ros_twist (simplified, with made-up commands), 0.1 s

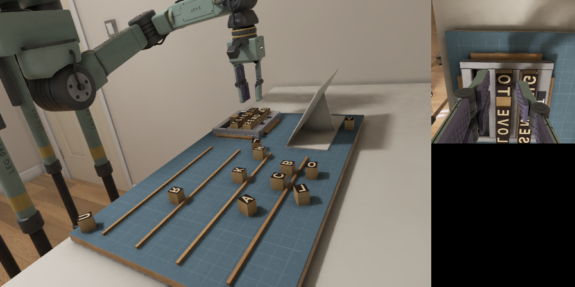R 619 249 92, 0 0 -100, 99 -17 0, 30. Base. Camera 844 -506 295, -40 83 -39, 92 36 -16

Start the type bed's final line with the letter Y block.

twist: {linear: {x: 0.066, y: -0.021, z: 0.095}, angular: {x: 0.00, y: 0.00, z: -0.39}}
gripper: {position: 0.030}
cmd_vel: {linear: {x: 0.000, y: 0.000}, angular: {z: 0.00}}
